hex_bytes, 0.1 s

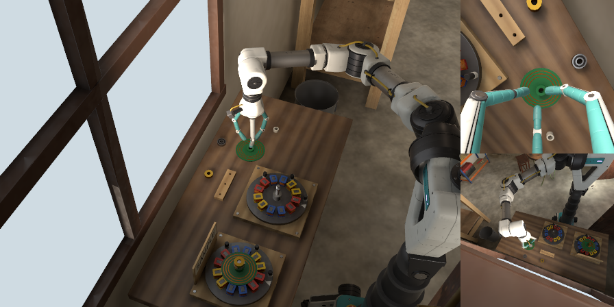R 65 1318 1149, 1 100 -2, -6 2 100, 32, tips 0 -22 199, 20 11 199, -19 12 199. Base. Camera 1386, 0 77 64, 100 0 0

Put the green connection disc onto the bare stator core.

805800830800800800D10800800800800800800800800800800800800
